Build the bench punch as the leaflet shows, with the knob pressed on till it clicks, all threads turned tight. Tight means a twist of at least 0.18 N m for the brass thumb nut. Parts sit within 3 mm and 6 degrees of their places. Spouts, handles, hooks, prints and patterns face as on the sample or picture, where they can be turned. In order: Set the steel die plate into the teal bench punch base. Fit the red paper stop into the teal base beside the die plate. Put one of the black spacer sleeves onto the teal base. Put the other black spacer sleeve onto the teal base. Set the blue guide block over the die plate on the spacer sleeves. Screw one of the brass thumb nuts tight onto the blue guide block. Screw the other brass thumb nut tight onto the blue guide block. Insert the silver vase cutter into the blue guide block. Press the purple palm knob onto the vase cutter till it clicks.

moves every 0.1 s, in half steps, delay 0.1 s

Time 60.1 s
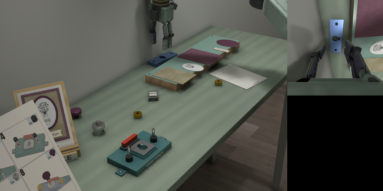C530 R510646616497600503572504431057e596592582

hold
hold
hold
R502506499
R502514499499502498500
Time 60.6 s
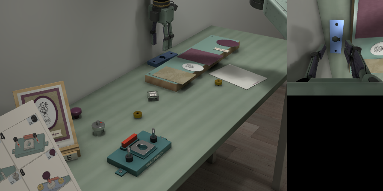C530 R510647616497600503572505431057e596592582

R504528499498504497500
R506536501498504497500
R507538503
R507534503499502498500
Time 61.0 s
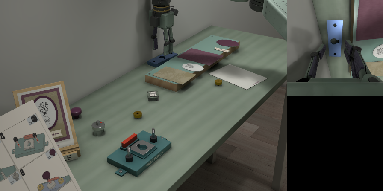C530 R511653616499600502571502429057e596595583

R505532504498502497500
R503532505
R503524505
R505514504
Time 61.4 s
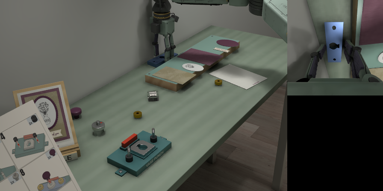C530 R512660617500600501570500429057e596598583

R501506502
R500502500
hold
R500500500498500501480
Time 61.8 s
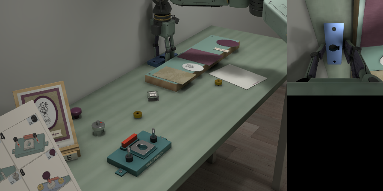C530 R512660617500600501570501429057e596599583

hold
hold
hold
hold
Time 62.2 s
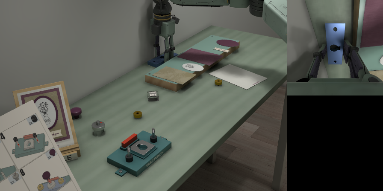C530 R512660617499600500570500429047e596599583

hold
hold
hold
hold
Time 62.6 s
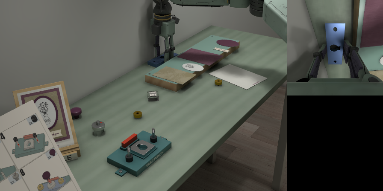C530 R512660617499600500570501429047e597599583

hold
R500492500
R500484500
R500470497
R500460493500496500500
R501452477502492503500
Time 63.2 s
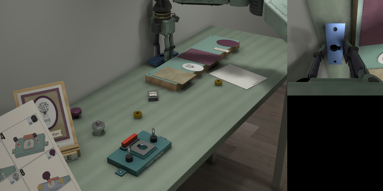C530 R512657617500600500570500429047e597596583

R501456460503486505500
R501466436506478508500
R500478420507470510500
R500488407509466513500
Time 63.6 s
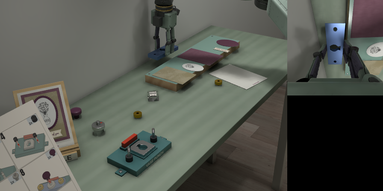C530 R512649607495600504578506438047e604592583

R500492400509464513500
R501494397511466512500e539498500
R501492394512464511500e532500500
R501492397512464511500
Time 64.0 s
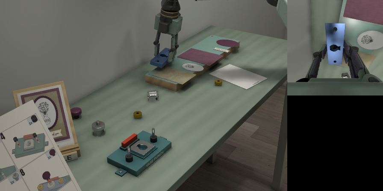C530 R512647586484598510590518461047e613591583

R502492398512464511500
R501492397515464511500
R501492397517464510500
R499494405516466508500
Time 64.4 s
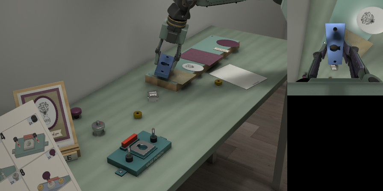C530 R513646565473595515595529488047e615589582

R498494411516466506500
R498494423514464502500
R498494435513462501500
R497496451510462498500
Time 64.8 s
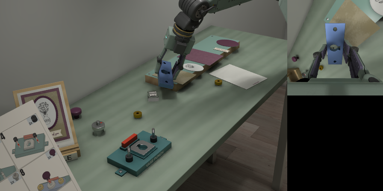C530 R512645549466592518594532512047e612586582

R494498457511462495500
R492498461511462495500
R495498465511464495500
R495496465511462495500
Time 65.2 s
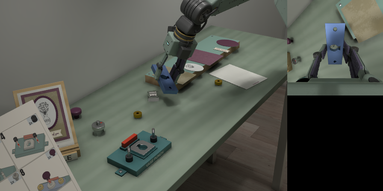C530 R511644539464592516588527539047e607584581

R495496465511462495500
R494498463509462496500
R495498465509462496500
R496498463510462498500
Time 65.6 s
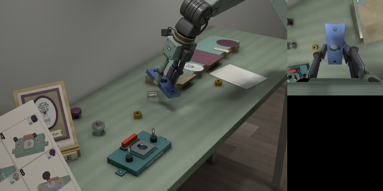C530 R510644532463592514575520563047e603583581

R495498462512462496500
R495498465512464496500
R494496463511464495500
R492496461511464495500
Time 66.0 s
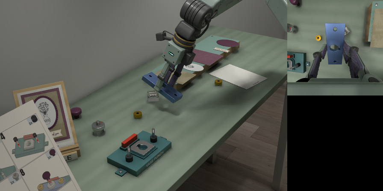C530 R509644524463592511553511584047e596582579

R491496455510462493500
R488496452510464490500
R486494449509464489500
R484494445510464486500
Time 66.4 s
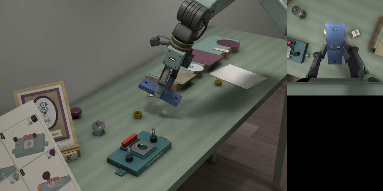C530 R507643514466594508529502596047e586579576

R484494445510464486500
R482492444508462487500e430508473
R482492444506462488500e429532479
R482494444506462488500e428532475
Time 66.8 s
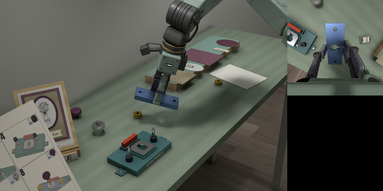C530 R504642504473596507506494600047e575579572

R482494444506464488500
R482494444505464487500
R482494444505462487500
R484494445504462488500
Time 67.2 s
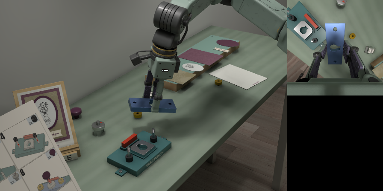C530 R500641491482598504475491596047e558582564

R484492443504462488500
R484492445502464489500
R482494444502462489500
R484494445500462490500
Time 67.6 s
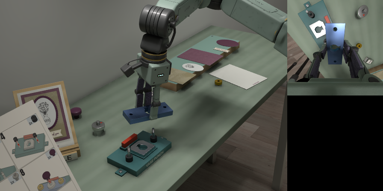C530 R496639479490599503449492585047e547583554

R484494445499462488500
R483496448499464488500
R486502456499470491500
R490510465499478496500
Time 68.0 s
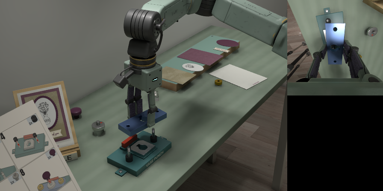C530 R493639468498600501428498569047e539585545

R494516477498486497500e486502480
R498520490499492498500
R499518498
R500514500
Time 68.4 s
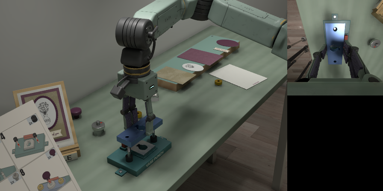C530 R491642464500600500422500562047e537586542

R500508500
R500504500
hold
hold
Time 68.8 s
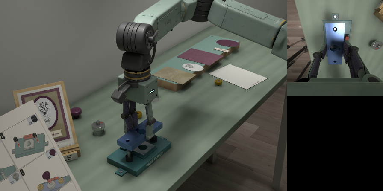C530 R491644464500600500421500562047e537587543

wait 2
R501500502
R501502502
R501504502
R500506500
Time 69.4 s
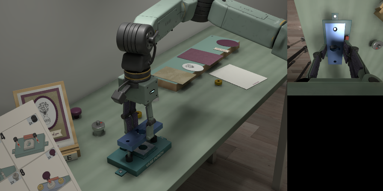C530 R492645464500600500421500562047e537587543

R500508500
R502510499
R500514500
R500516500
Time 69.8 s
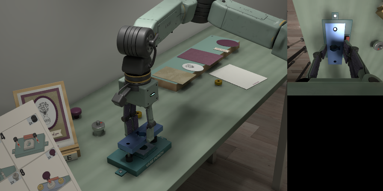C530 R492647464500600500421500562047e536588543

R500512500
R500506500
R500506500
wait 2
R498504501
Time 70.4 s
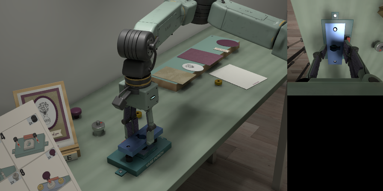C530 R492649464500600500421500562047e536589543

R500502503
hold
R500502503
R498504501
R500504500
hold
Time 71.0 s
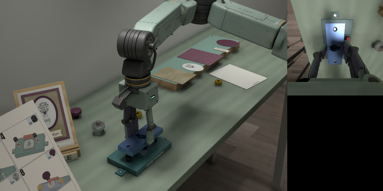C530 R492649465500600500421500562047e536589543

hold
R502504499502502499500
R503502498
R502502499500498500500
R501502502
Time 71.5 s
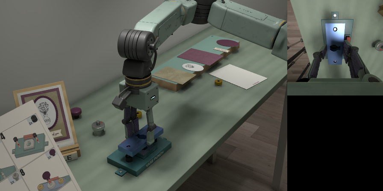C530 R492649464500600501422500562047e536589543

R500502503
R500500503500504500500
R497498502502500499500
R496498501502496499500
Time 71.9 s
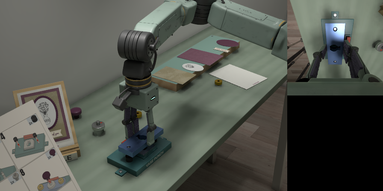C530 R492649465500600500421500562047e536589543

R496498498500500500500
R496498498500504500500
R499500498
R500500500500500503500
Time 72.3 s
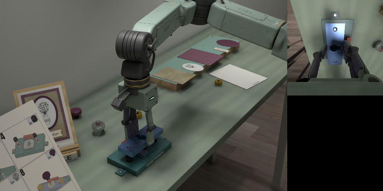C530 R492649464501600500422501562047e536589543

R500500500
hold
hold
hold
R500504500
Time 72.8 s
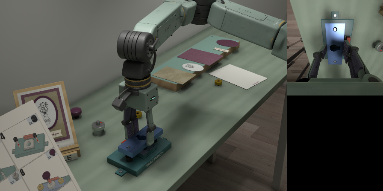C530 R492649464500600500421500562047e536589543

R500508500
R500512500
R500512500
R500510500
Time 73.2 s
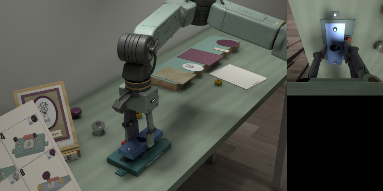C530 R492652464500600500421500562047e536590543

R500508500
hold
hold
hold
R500502500502500499510
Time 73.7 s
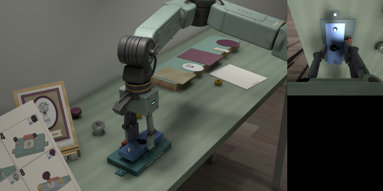C530 R492652464500600500422500562047e536591543

R500502500502500499507
hold
hold
hold
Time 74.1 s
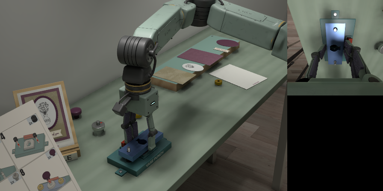C530 R492652464500600501422500562054e536591543

hold
R500496500
R500488500
R499472498
R500460500
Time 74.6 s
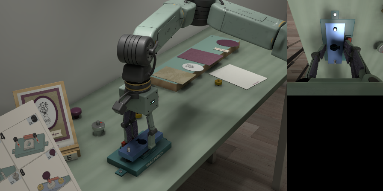C530 R492650464500600501422500562054e536589543

R502454510500496500500
R503456525500494500489
R506468547500488500500
R510484566500484500500
